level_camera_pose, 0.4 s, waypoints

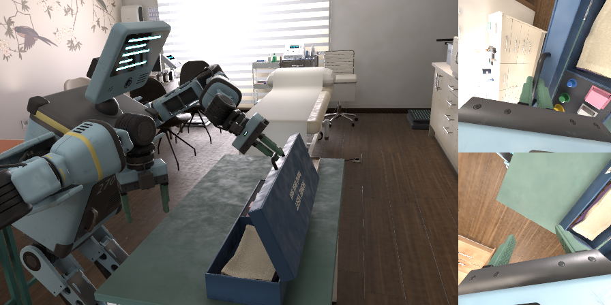R -225 425 854, 0 100 0, 89 0 46, 81. L 113 371 1060, 74 62 -24, -59 78 19, 10. Base. Camera 654, -2 32 95, 100 7 0
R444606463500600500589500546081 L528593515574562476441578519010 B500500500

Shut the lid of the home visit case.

L519597518576560475443580518007
